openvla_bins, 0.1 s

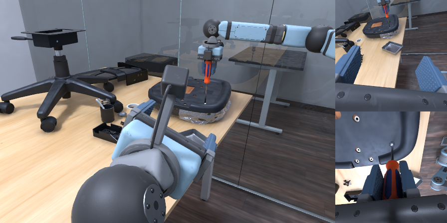R 180 -180 1019, -1 90 43, 91 18 -37, 29. L 13 27 353, 31 -33 89, 86 49 -11, 94. Camera 492, 2 -91 -42

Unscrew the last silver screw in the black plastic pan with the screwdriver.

126 128 128 128 94 113 54 128 128 128 128 128 128 255
